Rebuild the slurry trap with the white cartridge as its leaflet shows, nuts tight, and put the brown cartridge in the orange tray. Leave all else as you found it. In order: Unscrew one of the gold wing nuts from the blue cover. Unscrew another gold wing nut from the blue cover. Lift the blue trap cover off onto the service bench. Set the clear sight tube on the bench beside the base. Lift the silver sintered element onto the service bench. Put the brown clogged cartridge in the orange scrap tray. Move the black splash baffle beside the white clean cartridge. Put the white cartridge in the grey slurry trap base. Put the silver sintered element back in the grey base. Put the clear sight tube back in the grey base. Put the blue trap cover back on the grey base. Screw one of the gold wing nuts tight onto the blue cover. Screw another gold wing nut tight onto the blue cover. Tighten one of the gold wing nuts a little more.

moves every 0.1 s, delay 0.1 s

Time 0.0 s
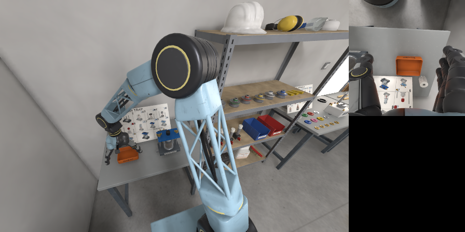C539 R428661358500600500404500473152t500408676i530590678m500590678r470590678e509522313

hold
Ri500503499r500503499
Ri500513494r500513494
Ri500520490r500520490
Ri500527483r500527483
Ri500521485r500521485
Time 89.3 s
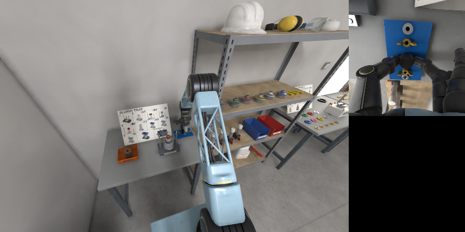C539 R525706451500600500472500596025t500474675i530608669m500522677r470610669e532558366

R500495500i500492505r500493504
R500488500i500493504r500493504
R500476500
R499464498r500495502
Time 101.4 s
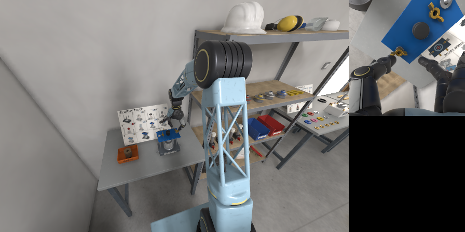C538 R505664416500600500417499556052t500462676i530622659m500538678r470624657e532525328

R471501489t500497500
R469500505
R478500521
R491500531
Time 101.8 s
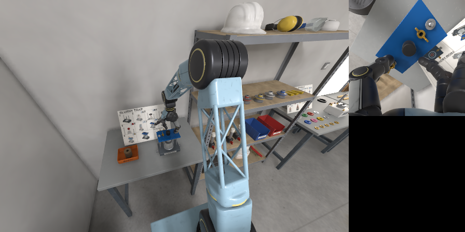C539 R494664417500600500417500556057t500457676i530622659m500538678r470624657e528527330

R510501529t500503500
R524501521
R531500504t500502500
R530500488
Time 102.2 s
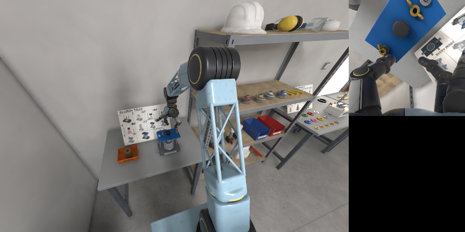C539 R502665425500600500417500556052t500462676i530622659m500538678r470624657e531529335

R517500474
R502500468t500498500
R484500473
R472500485t500498500
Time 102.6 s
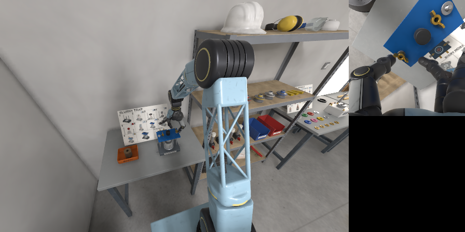C538 R503665414500600501417499556054t500460676i530622659m500538678r470624657e532525327

R470500504t500499500
R475500519
R490500529
R506501530t500502499
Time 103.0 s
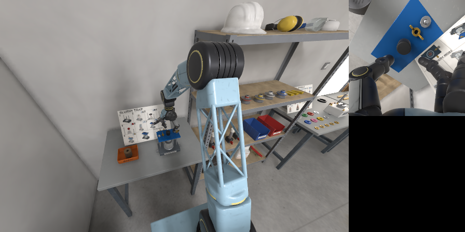C539 R494665420500600500417500556056t500458676i530622659m500538678r470624657e528528332

R522500521t500503499
R531500508
R530500490
R521501476t500499501
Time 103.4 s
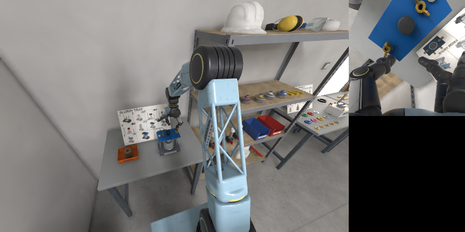C539 R504665423500600500417500556051t500463675i530622659m500538678r470624657e532529334

R503500470t500498501
R487500471t500497501
R474500484
R469500500
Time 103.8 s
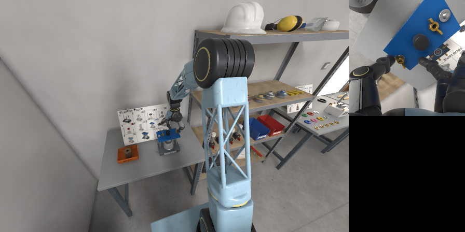C538 R501665413500600501417500556055t500459676i530622659m500538678r470624657e531525327

R474500517
R486500528
R504500530t500503500
R520500525
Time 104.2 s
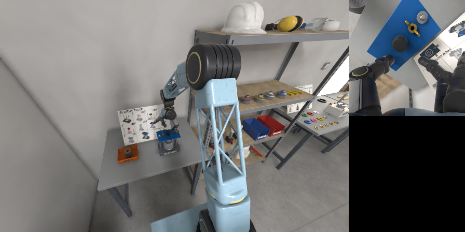C539 R495665423500600500417501556055t500458676i530622659m500538678r470624657e528529334

R530500510
R532501494t500501500
R522500481t500499500
R509500476
